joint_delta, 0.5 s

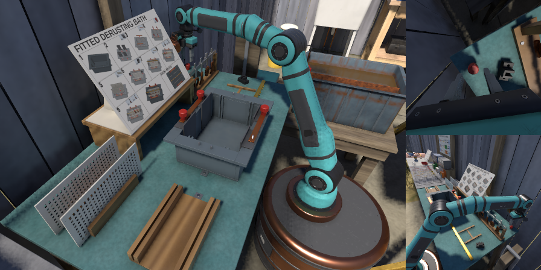R joints 11 26 66 0 87 -92, 903 -158 67, 0 0 -100, -99 15 0, 47. Base. Camera 147 934 639, 39 -65 -65, -86 -52 0

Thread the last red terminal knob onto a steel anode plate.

R499500511500490500500 B500500500
